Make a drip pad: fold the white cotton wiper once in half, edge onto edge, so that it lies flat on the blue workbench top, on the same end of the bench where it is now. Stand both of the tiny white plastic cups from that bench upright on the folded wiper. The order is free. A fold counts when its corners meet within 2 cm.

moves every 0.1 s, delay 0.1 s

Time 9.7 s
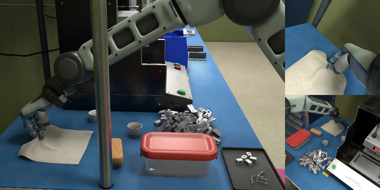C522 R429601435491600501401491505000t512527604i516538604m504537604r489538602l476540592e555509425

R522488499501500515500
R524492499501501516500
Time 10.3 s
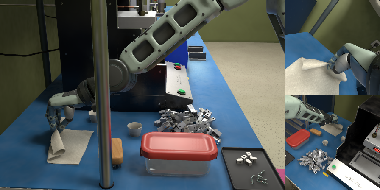C522 R443597434460592503408460505000t512527604i516538604m504537604r489538602l476540592e570500439

R519514498500500504500
R514513498
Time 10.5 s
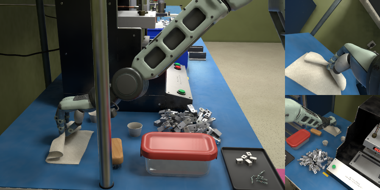C522 R448600433456590503410456505000t512527604i516538604m504537604r489538602l476540592e571500440

R509509500
hold
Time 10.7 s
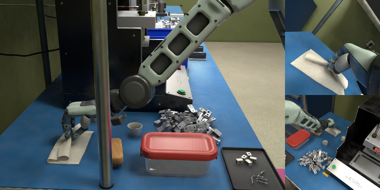C522 R451602433456590503411456505000t512527604i516538604m504537604r489538602l476540592e571500441

hold
hold
